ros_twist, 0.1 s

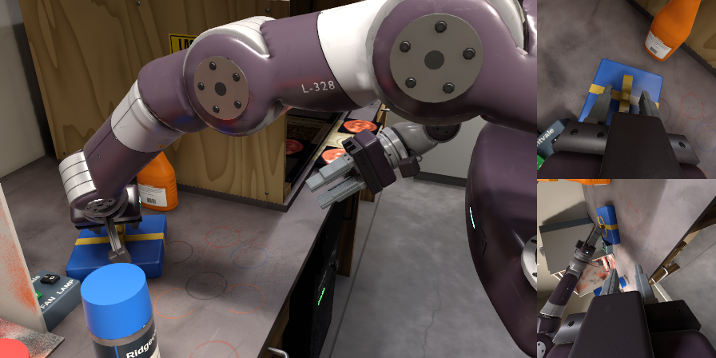R 364 -124 127, 73 48 -50, -41 -28 -87, 30. L 682 16 76, 41 -55 -73, -81 -58 -1, 50. Camera 216 514 501, 31 -82 -47, -93 -36 1

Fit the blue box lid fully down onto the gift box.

right_twist: {linear: {x: 0.000, y: 0.000, z: 0.000}, angular: {x: 0.00, y: 0.00, z: 0.00}}
right_gripper: {position: 0.030}
left_twist: {linear: {x: -0.039, y: 0.057, z: 0.149}, angular: {x: 0.00, y: 0.00, z: 0.00}}
left_gripper: {position: 0.050}
